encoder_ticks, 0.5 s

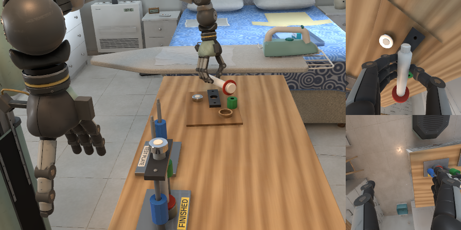R joints -12 128 13 112 -73 33 36, 433 -440 1161, 0 0 -100, 0 100 0, 126, tips 0 -75 145, 23 74 147, 0 74 147, -23 74 147. L joints 104 62 -119 81 -64 18 -32, 572 443 962, 11 -21 -97, 79 61 -4, 23, tips 0 21 144, 23 -19 147, 0 -19 146, -23 -19 146. Torso joints 790. Base. Camera 699 -846 1494, -20 86 -47, 98 19 -6
1910,3504,2202,3325,1223,2426,2460,126,0,-75,145,23,74,147,0,74,147,-23,74,147,3227,2755,699,2969,1319,2250,1689,23,0,21,144,23,-19,147,0,-19,146,-23,-19,146,790,0,0,2048

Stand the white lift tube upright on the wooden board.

1910,3504,2202,3325,1223,2426,2460,126,0,-75,145,23,74,147,0,74,147,-23,74,147,3206,2802,764,2960,1313,2317,1873,8,0,10,140,23,-12,145,0,-13,144,-23,-14,144,790,0,0,2048
